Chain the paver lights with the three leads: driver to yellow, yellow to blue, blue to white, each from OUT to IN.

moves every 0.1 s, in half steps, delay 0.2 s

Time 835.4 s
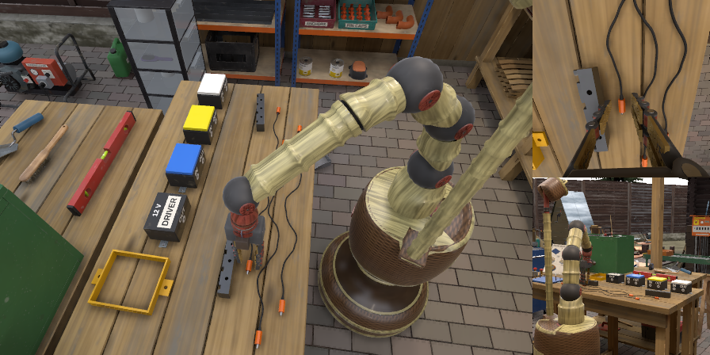C553 R487715344499600491599499485037e574604388

hold
R503498499500500500471
hold
hold
R504496502
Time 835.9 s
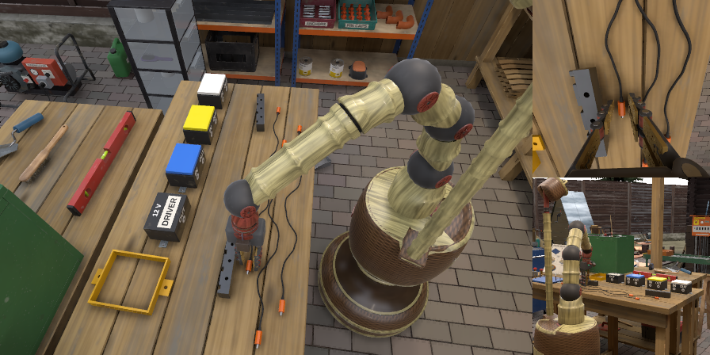C553 R487717344499600491599499485029e574605388

hold
hold
R502496501
hold
hold
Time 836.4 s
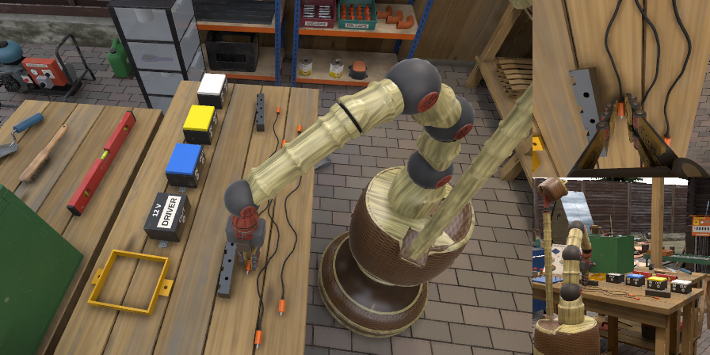C553 R487716344499600491599499485015e574605388

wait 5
R502496501
hold
hold
R501490503500502500500
R499484502499504502500
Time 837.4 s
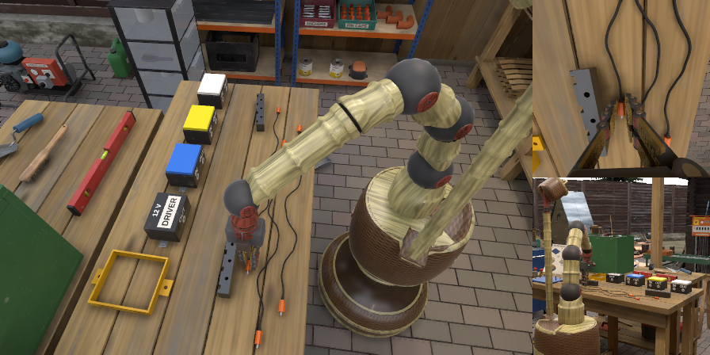C553 R487716344499600491599499485015e574605388

R496474503495510509500
R496468504492518516500
R495458506490522524500
R495452506487524529500
R492446507484522532500
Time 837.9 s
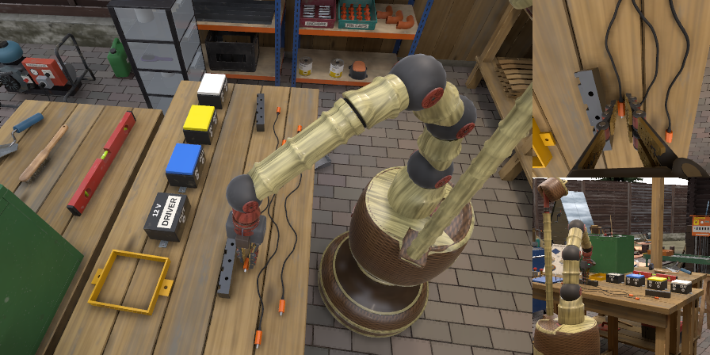C553 R486713345493599489598504478015e577602390

R489442508484522532500
R487438512482522531500
R487438513482520531500
R485440517480520530500
R479442519480520530500
